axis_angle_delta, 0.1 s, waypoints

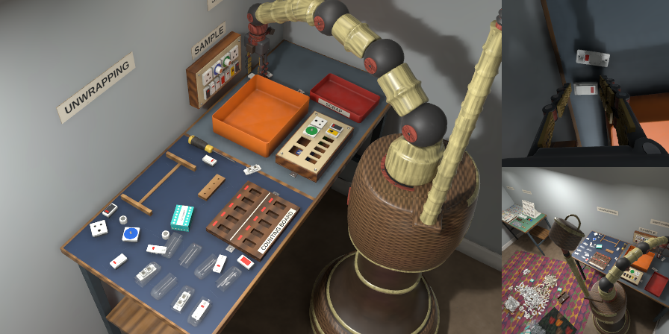R 656 -512 41, 4 -2 -100, -89 45 -5, 56. Base. Camera 248 1228 1474, 16 -64 -75, -97 -24 0

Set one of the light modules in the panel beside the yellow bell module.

position: 0.0 0.0 -0.3; rotation: -0.59 -0.81 -0.02 0.1; gripper: 5.7
base: 0.0 0.0 0.0
